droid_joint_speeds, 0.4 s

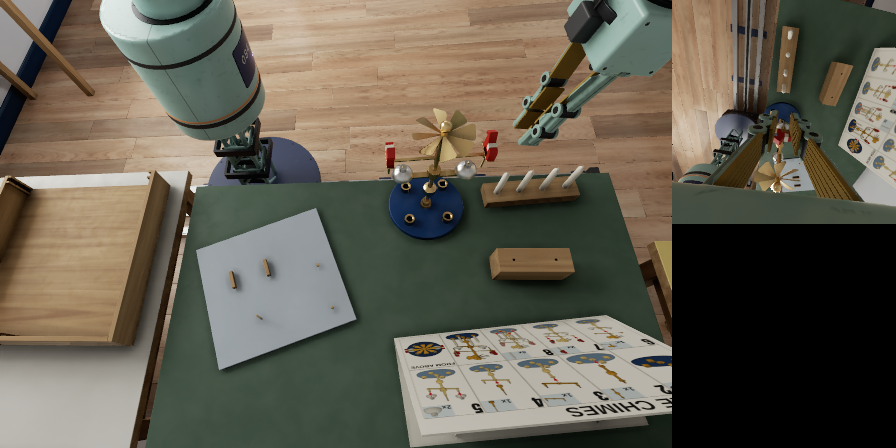R joints 26 45 89 -8 56 -24, 733 -381 1065, -21 -2 -98, 6 -100 1, 25. Torso joints 239. Camera 466 -801 1602, -10 41 -91, 99 3 -10

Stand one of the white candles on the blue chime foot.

[-0.12, 0.48, -0.57, -0.13, 0.54, 0.11, 0.86, 0.000]
